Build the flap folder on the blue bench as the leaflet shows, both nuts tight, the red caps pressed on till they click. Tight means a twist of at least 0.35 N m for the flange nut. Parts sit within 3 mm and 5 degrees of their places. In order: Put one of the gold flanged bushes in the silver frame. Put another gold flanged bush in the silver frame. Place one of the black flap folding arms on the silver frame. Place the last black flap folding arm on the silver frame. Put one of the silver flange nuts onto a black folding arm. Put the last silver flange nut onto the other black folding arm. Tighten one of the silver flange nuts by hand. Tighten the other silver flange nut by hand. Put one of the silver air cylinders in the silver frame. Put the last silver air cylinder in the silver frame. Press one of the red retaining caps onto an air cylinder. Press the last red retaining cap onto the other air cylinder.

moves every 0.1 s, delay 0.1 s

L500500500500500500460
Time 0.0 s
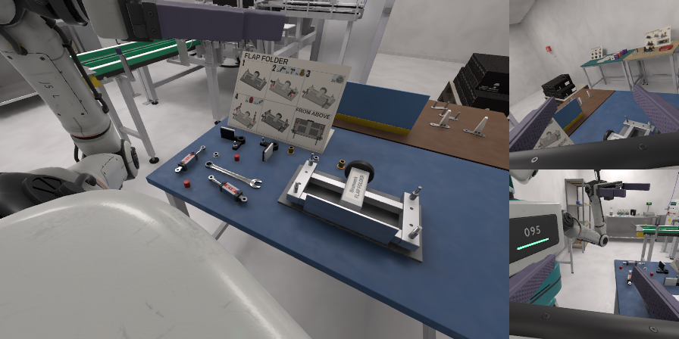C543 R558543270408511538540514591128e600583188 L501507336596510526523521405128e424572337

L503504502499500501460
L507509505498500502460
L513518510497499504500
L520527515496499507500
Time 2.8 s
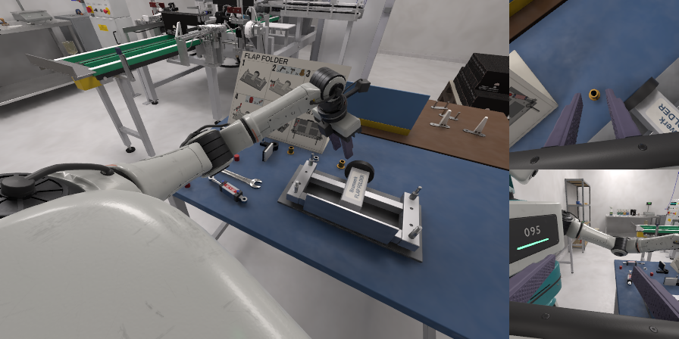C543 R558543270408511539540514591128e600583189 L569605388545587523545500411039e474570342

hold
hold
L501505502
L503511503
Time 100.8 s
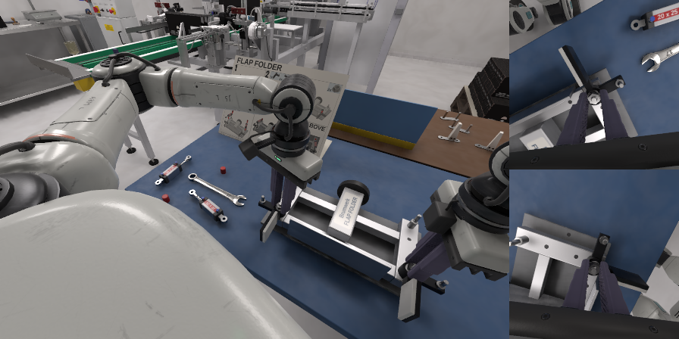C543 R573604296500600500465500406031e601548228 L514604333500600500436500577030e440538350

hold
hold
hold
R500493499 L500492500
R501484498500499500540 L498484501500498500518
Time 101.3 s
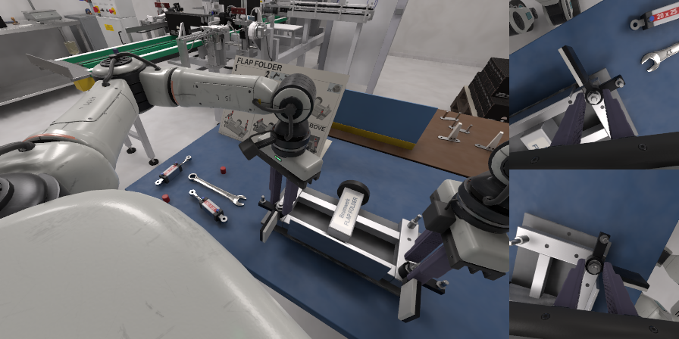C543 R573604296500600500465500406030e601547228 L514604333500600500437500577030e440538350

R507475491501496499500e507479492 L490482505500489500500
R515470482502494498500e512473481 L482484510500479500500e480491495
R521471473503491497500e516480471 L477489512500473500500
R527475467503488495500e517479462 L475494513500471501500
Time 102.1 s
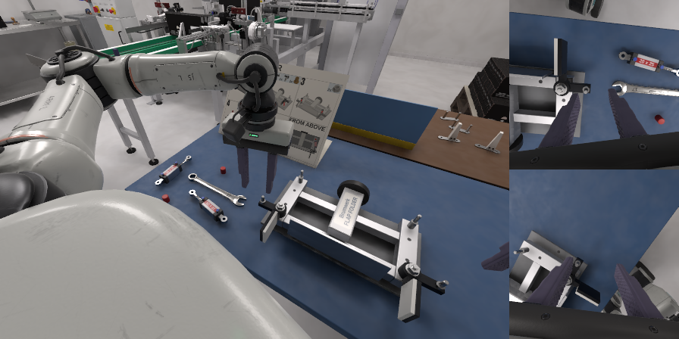C543 R591583275510599509492509401070e612532198 L497595343500600500402500519048e420536344

R532493461501486493500 L474503514500470501500
R532496461501487493500 L474503514500470501500
R532500460501487493500 L474503514500470500500
R533503460501487492500 L474503514500470500500
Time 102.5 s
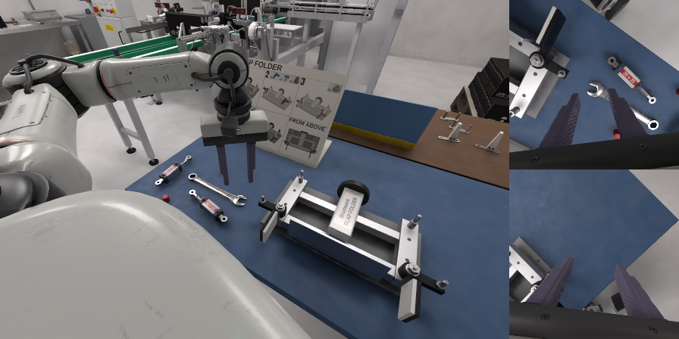C543 R606580257518597515514513402070e613534174 L485596349500600500404500472048e410538337

R532506461500487492500 L475503514500470500500
R531510462500487493500 L475503515500470500500
R529512465500488493500 L474503515500470501500
R524513470500489493500 L474503514500470501500
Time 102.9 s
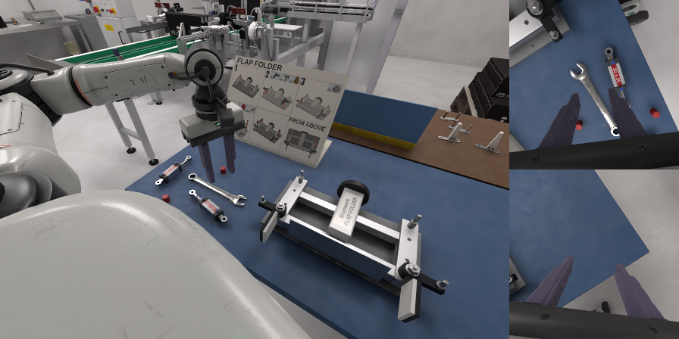C543 R620584240525595521535511407070e605538151 L473598355501600500427500431048e401539331

R515513481500492494500 L475503514500470500500
R508511491500495496500 L475503514501470500500
R503506497 L474504515501470501500
L474504514500470500500e490503487
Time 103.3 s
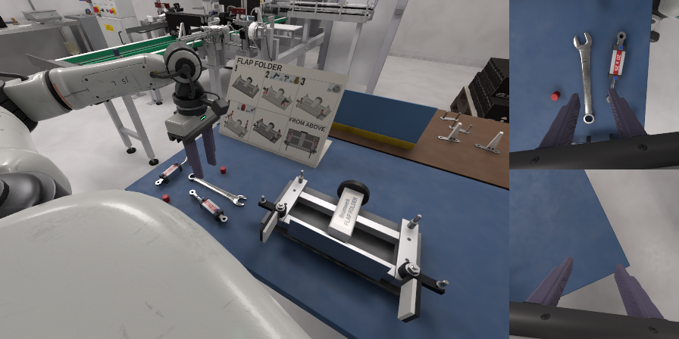C543 R626589233530592524546508411070e601539142 L462599361500600500467500406048e396539325

L474503514500470500500e490504488
L474503514500470500500e492502489
L475503514500470500500e494502490
L475504514500470501500
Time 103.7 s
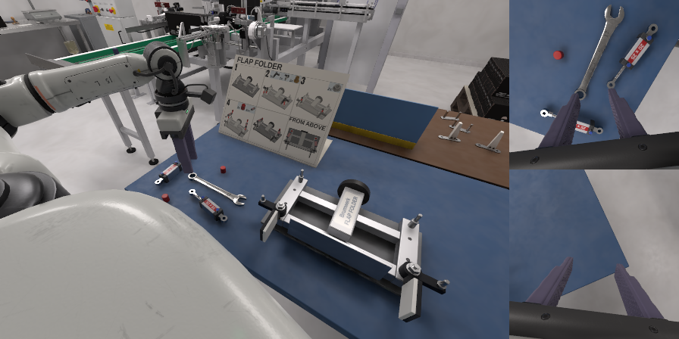C543 R626588233530592524546508411070e601539143 L450600368501600500513500401048e392540320

R500501500 L475505514500470501500
L476505513500469500500
L477505512501470500500
L478506512501471501500
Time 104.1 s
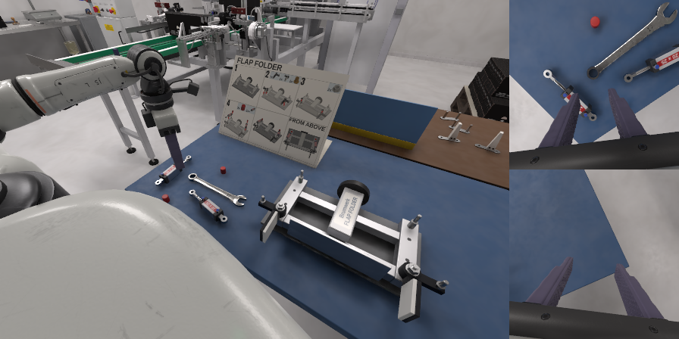C543 R626589233530592524545508411070e601539143 L439602374501600499557499418048e389540317

L481508511500472501500e499503497
L485508508500476500500
L491507505501483500500
L496506502501489500500
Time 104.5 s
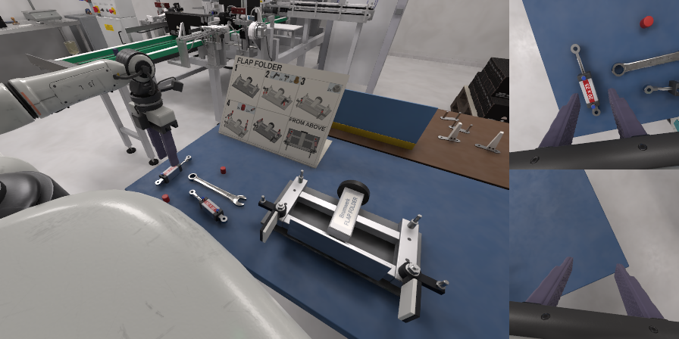C543 R626589233530592524545508411070e601539143 L432606378500600499585500447048e389541316

L499504501500495500500
hold
L500500500
hold
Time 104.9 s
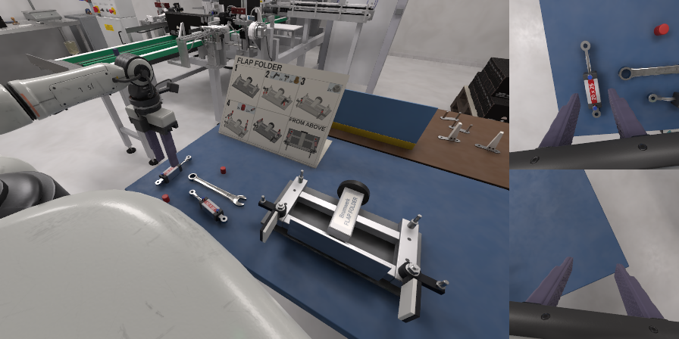C543 R626589233530592524545508411070e601539143 L431607378500600500588500453048e389541316

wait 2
L499505500
L499511501
L499517501500499500500
L499520500
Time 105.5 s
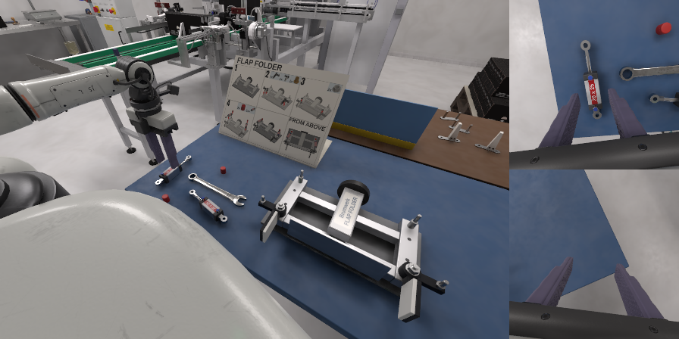C543 R626589233530592524545508411070e601539143 L431610378500600500588500453048e389541316

L499520500
L500519500
L500515500
L500510500
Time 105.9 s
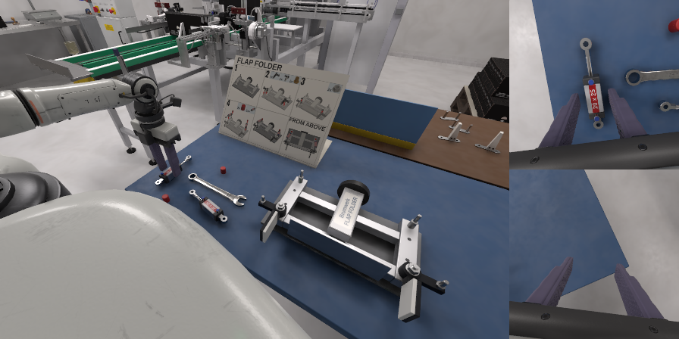C543 R626589233530592524545508411070e601539143 L431619378500600500588500453048e389540317

L500505500
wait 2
L500500500500500500460
L500500500500500500460
L500500500500500500460
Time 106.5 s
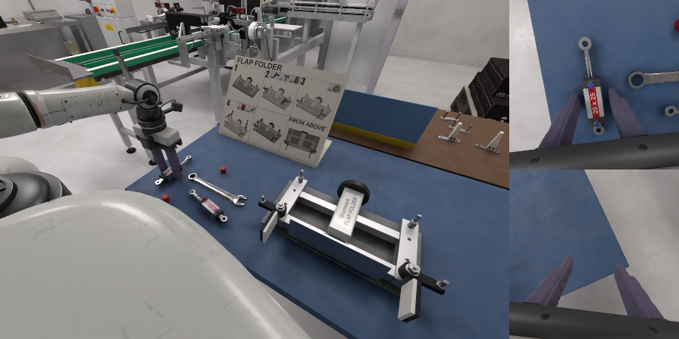C543 R626589233530592524545508411070e601539143 L430621378500600500588500453048e389540317

hold
L500500500500500500462
hold
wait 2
L500492500
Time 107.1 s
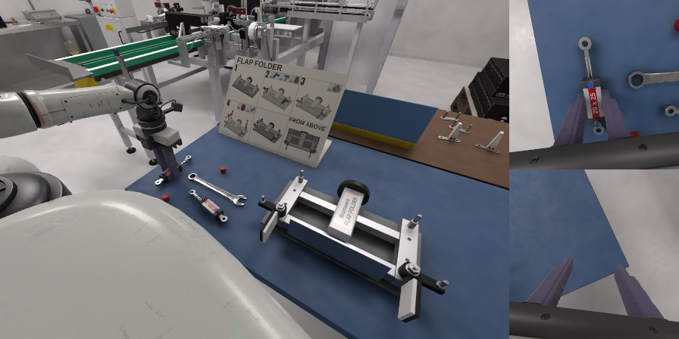C543 R626589233530592524545508411070e601539143 L430621378500600500588500453025e389540317

L503483499500502500500
L514475494500507500500e501504500
L527472489500513500500
L537475485500519500500
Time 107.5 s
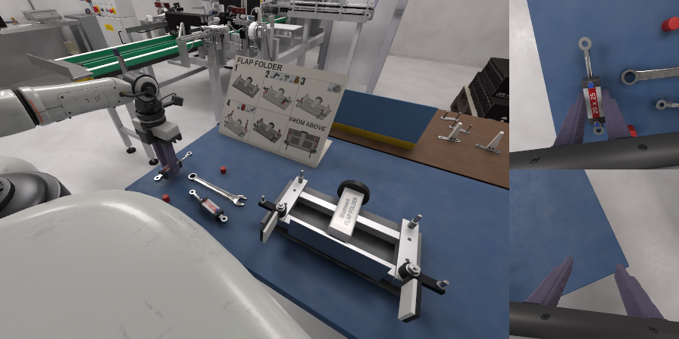C543 R626589233530592524545508411070e601539143 L435613377500600500585500447025e390541317

L544481482500523500500
L547484481500524500500
L547486481499524500500
L547487481499524500500
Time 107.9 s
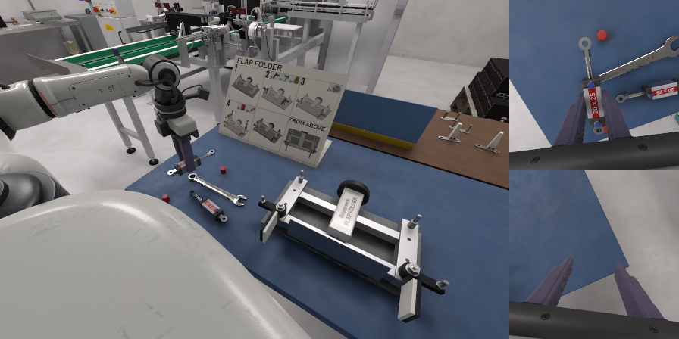C543 R626589233530592524545508411070e601539143 L454605369500600501561501421025e395540325

L548488480500524500500
L548488480500524500500
L548488481500524499500
L548489481499524499500
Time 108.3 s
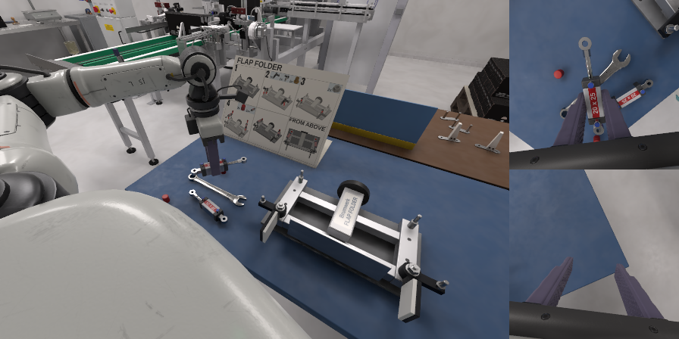C543 R626589233530592524545508411070e601539143 L476599360499600501528501404025e407538336

L548490480499525500500e538493523
L548491480500525500500e542492522
L549492480500524499500e543492519
L549493480500524499500e545492516
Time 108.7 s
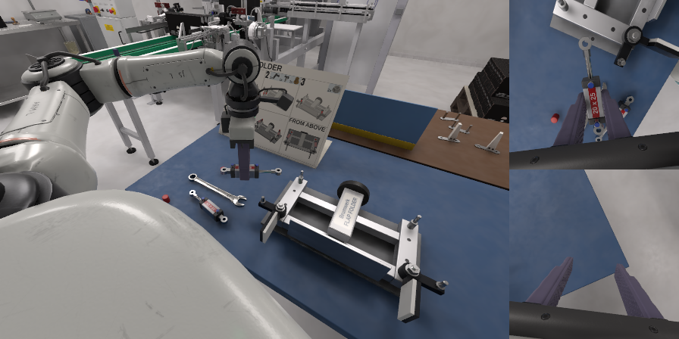C543 R626589233530592524545508411070e601539143 L497596351499600500489500401025e426536346

L548494481500524499500e548493513
L548494481500524500500e547495510
L549495480500525500500e551493506
L549497480500525499500
